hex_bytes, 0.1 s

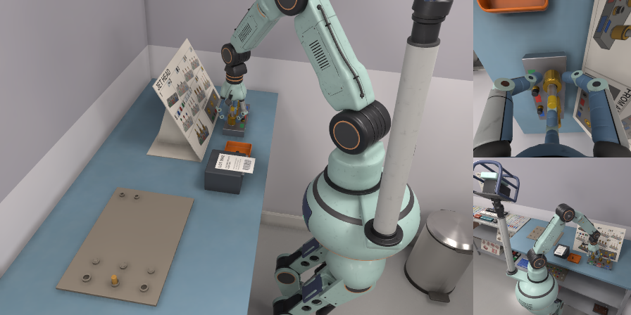R 25 740 1245, 0 100 6, -75 -4 66, 37, tips 0 -27 146, 23 13 147, -23 13 147. Base. Camera 807, 3 60 80, 100 -6 0

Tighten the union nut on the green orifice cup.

800800800809805549BC6800800800800800800800800800800800800
